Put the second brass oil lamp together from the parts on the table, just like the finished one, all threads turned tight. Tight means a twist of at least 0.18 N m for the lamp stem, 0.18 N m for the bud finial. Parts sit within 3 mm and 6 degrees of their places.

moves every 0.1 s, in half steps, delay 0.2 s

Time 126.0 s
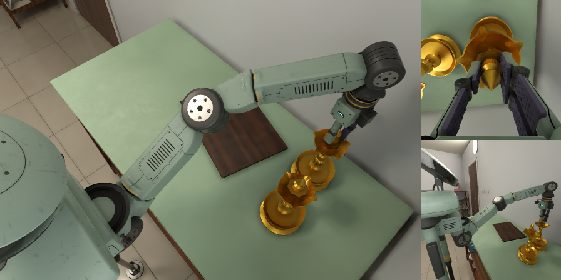C558 R581662354499600500584500554026e496632351

R498500499498616499500
R498500499500614500500
R498500499501616498500
R497500498498616499500
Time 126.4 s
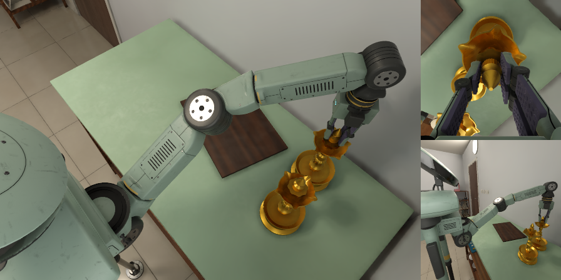C558 R581662354499600500594501465026e497635351

R496500500498616499500
R496500500500616500500
R496500500500616500500
R494500501499616502500
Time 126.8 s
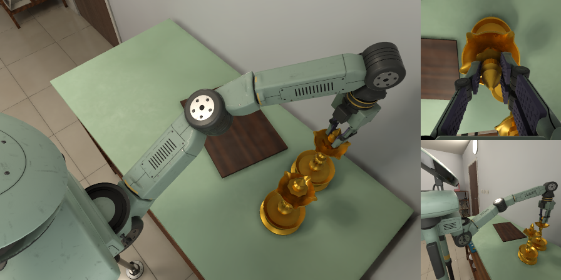C558 R581662354500600501539500408026e498636352

R494500501499616502500
R494500501499612502500
R493500503499612502500
R495500504501616503500
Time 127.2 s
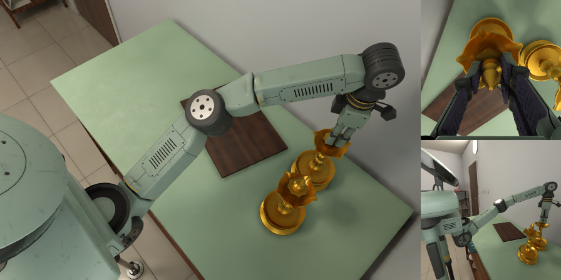C558 R582663353501600500459501409025e498638353

R495500504501616503500
R495500504502612501500
R495500504502614501500
R497500505502614501500
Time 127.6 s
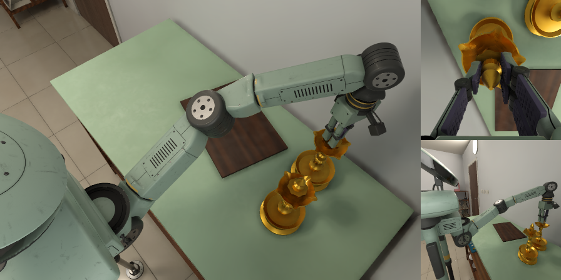C558 R581663353501600500405501468025e499639353

R497500505501614503500
R497500505502614501500
R499500506502616501500
R499500506502608501500
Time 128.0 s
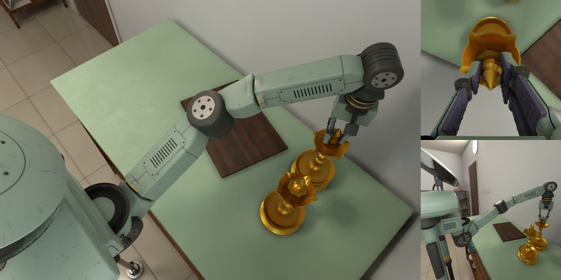C558 R581663353500600499411501546025e499640354

R499500506502566501500
R500500504502526501500
hold
hold
